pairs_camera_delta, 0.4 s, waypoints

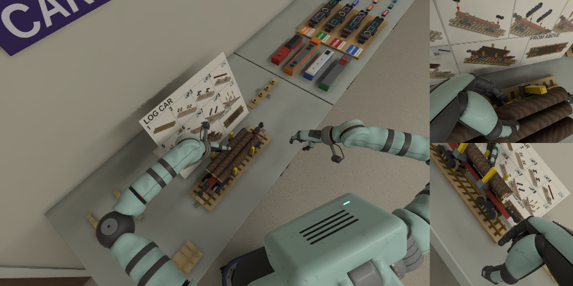R 317 9 878, -11 42 90, -87 -48 12, 25, tips 13 13 104, 12 66 106, 6 36 62. L 40 21 856, 90 8 42, 42 -4 -91, 32, tips 13 -17 104, 20 -61 106, 6 -61 105. Base. Camera 1711, -4 -49 -87

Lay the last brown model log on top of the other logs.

R: position x=+0 y=+0 z=+0 rotation rx=+0.0 ry=-0.1 rz=+0.0 grip=+1 thumb thumb_x=-1 thumb_y=+0 thumb_z=+0 index index_x=+0 index_y=+0 index_z=+0 middle middle_x=+0 middle_y=+0 middle_z=+0 | L: position x=-17 y=-26 z=-18 rotation rx=+0.0 ry=-0.1 rz=-0.3 grip=+1 thumb thumb_x=+0 thumb_y=+0 thumb_z=+0 index index_x=+0 index_y=+0 index_z=+0 middle middle_x=+0 middle_y=+0 middle_z=+0 | base forward=+0 left=+1 turn_left=-0.1
